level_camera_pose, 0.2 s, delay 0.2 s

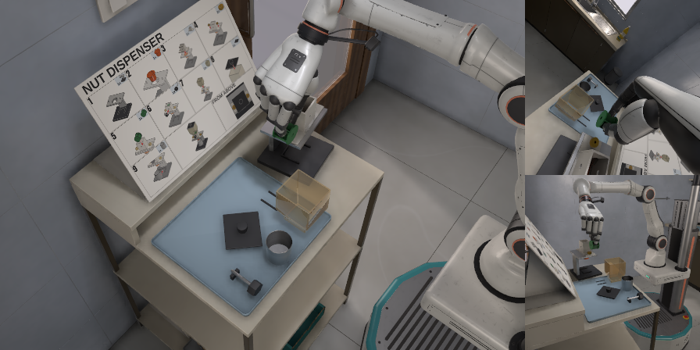R 48 914 804, -11 99 1, -56 -6 -83, 6, tips 21 47 176, 22 84 178, 10 64 89, -14 60 80, -31 59 72. Camera 1138, 0 81 59, 100 0 0
R512729451489599501444494417006t500500500i500500500m500500500r500500500l500500500

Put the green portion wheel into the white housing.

R520716468491600501449496414000t501512496i502489497r499500500l501500500
